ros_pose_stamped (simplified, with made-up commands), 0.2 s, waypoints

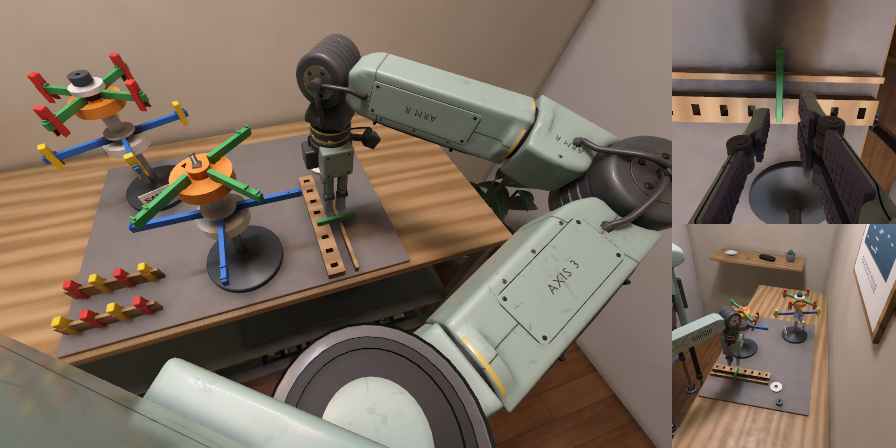R 576 153 120, -1 0 -100, -80 -60 1, 24. Base. Camera 226 24 538, 56 19 -81, 33 -95 0
pose: {position: {x: 0.5758, y: 0.1534, z: 0.1195}, orientation: {x: 0.894, y: -0.447, z: -0.003, w: 0.001}}
gripper: {position: 0.0241}
base: {forward: 0.0000, left: 0.0000, turn_left: 0.000}

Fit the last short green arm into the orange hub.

pose: {position: {x: 0.5804, y: 0.1524, z: 0.0983}, orientation: {x: 0.890, y: -0.455, z: -0.003, w: 0.001}}
base: {forward: 0.0001, left: 0.0001, turn_left: 0.000}
